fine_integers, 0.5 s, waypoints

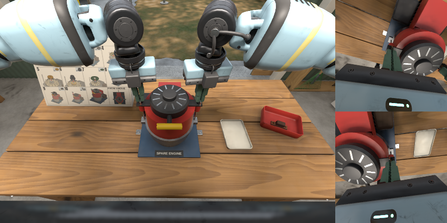R 490 -99 221, -1 -1 -100, 12 -99 1, 3. L 492 87 221, 0 0 -100, 11 -99 0, 3. Base. Head 0 52. Camera 180 0 545, 62 0 -79, 0 -100 0
49042,-9875,22083,31283,1811,-103,316,49199,8721,22121,31326,1781,-71,316,0,0,0,20,9060

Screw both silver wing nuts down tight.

49044,-9887,22083,31343,-505,-113,9,49204,8709,22120,31370,-529,-76,9,-5,6,0,27,9057
